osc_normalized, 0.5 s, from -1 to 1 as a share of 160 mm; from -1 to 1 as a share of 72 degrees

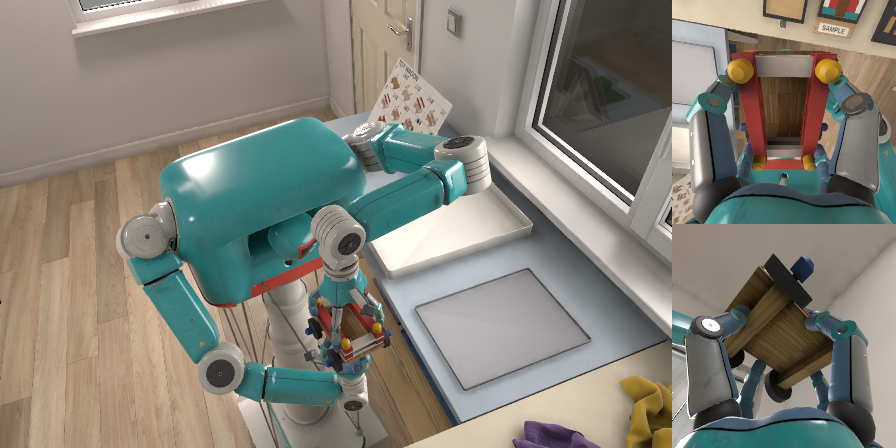R 384 0 363, -1 0 100, 100 0 1, 93, tips 0 -53 123, 39 0 123, 0 53 123, -42 0 124. L 383 2 414, 3 0 -100, 71 -71 3, 112, tips 0 63 124, 62 0 124, 0 -62 124, -62 0 124. Base. Camera 919 -254 1203, -66 31 -68, 48 88 -6

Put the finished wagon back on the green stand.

[0.003, 0.000, -0.001, 0.000, 0.000, 0.000, -0.24, 0.000, 0.000, 0.000, 0.000, 0.000, 0.000, 0.000, 0.000, 0.000, 0.000, 0.000, 0.000, 0.003, 0.000, -0.001, 0.000, 0.000, 0.000, -0.54, 0.000, 0.000, 0.000, 0.000, 0.000, 0.000, 0.000, 0.000, 0.000, 0.000, 0.000, 0.000, -0.038, -0.003, 0.006]
